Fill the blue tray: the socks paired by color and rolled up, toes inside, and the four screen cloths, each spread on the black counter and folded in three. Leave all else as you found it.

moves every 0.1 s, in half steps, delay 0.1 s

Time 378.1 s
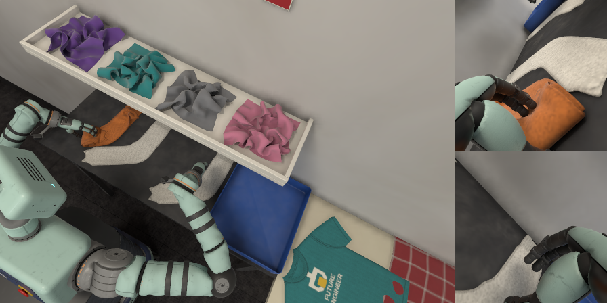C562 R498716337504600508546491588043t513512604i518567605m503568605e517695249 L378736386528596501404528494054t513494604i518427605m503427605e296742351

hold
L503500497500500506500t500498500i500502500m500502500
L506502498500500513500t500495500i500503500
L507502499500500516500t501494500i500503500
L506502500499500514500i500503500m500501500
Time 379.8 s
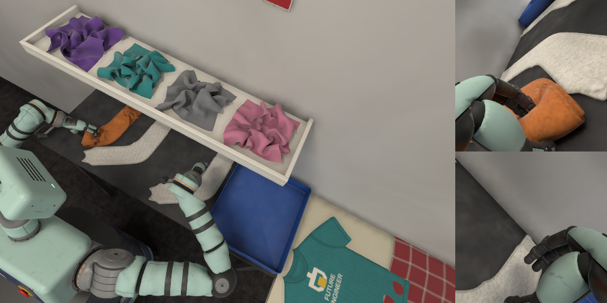C562 R498716337504600508546492588043t513512604i518567605m503568605e517695249 L381737386523597501403523495035t513484604i518437605m503435605e298740354

L502498499501500489500t500496500
L502498499500500484500t500496500i500503500m500503500
L502496499501500483500t500496499i500503499e518534477
L503496500501500483500t500496499m500503499
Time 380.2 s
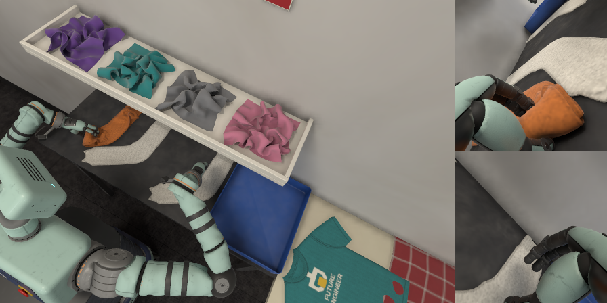C562 R498716337504600508546492588043t513512604i518567605m503568605e517695249 L382737386531595501405531495029t513480604i518440605m503438605e298743352

L503496500501500483500i500503499
L502496499501500486500i500502500
L500494497502498496500
L502496499500500503500
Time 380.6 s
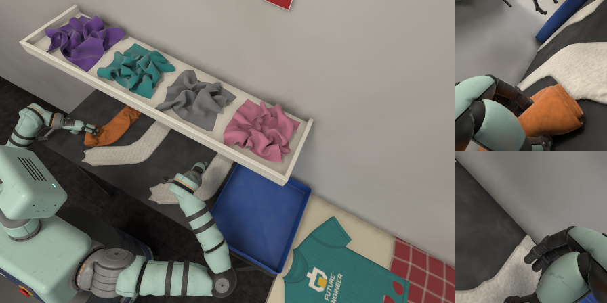C562 R498716337504600508546491588043t513512604i518567605m503568605e517695249 L383736387541591502409541495023t513477603i518442604m503440604e301749347

L502496499500500506500t500498500m500501500
L502496499500500506500
L502494499500500506500
L500494497500500506500i500501500m500501500
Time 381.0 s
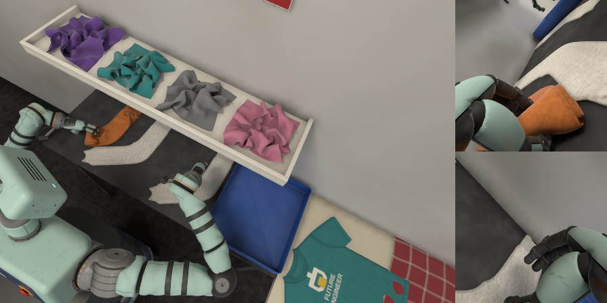C562 R498716337504600507546492588043t513512604i518567605m503568605e517695249 L383736387537593502407538495022t513476603i518443605m503441604e301748349

L500494497500500506500t500499500
Lm500501500
L500496500501500502500t500498500i500501500
Li500502500m500501500
